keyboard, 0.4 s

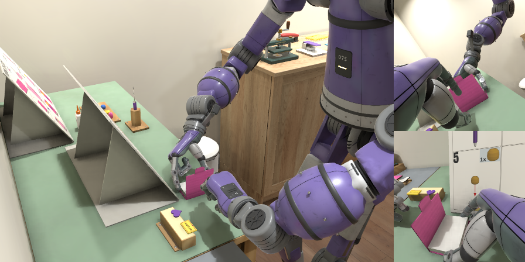R -16 588 822, 32 75 -59, -88 1 -47, 45, tips 16 8 124, 15 92 126, 6 45 62, -10 43 56. L 37 554 711, -31 74 60, 34 67 -66, 21, tips 15 -21 125, 16 -72 125, 6 -44 74, -10 -40 66. Base. Camera 1385, 0 47 88, 100 1 0

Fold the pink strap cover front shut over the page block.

R> x15 L> a22 f9 w40 k1 x1
